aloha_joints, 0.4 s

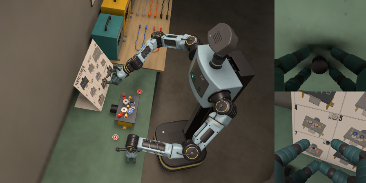R joints 54 49 -60 110 27 -69 149, 612 -202 193, 76 -1 -65, -1 -100 0, 31, tips 19 -23 131, 19 24 131, -19 4 124, -19 -8 127. L joints 46 31 -46 70 50 -91 102, 550 262 20, 0 0 -100, -19 -98 0, 30, tips 19 23 131, 19 -23 131, -19 -23 131, -19 23 131. Torso joints 771. Base. Camera 680 701 1349, -16 -56 -82, -98 20 6
[0.799, 0.549, -0.796, 1.219, 0.877, -1.591, 1.788, 0.27, 0.019, 0.023, 0.131, 0.019, -0.023, 0.131, -0.019, -0.023, 0.131, -0.019, 0.023, 0.131, 0.939, 0.858, -1.055, 1.918, 0.477, -1.203, 2.598, 0.27, 0.019, -0.023, 0.131, 0.019, 0.024, 0.131, -0.019, 0.004, 0.124, -0.019, -0.008, 0.127, 0.771, 0.000, 0.000, 0.000]

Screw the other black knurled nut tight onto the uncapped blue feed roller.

[0.799, 0.549, -0.796, 1.218, 0.877, -1.591, 1.787, 0.00, 0.019, 0.004, 0.128, 0.019, -0.009, 0.128, -0.019, -0.007, 0.127, -0.019, 0.009, 0.128, 0.939, 0.858, -1.055, 1.919, 0.477, -1.204, 2.599, 0.27, 0.019, -0.023, 0.131, 0.019, 0.023, 0.131, -0.019, -0.001, 0.122, -0.019, 0.004, 0.121, 0.771, 0.000, 0.000, 0.000]
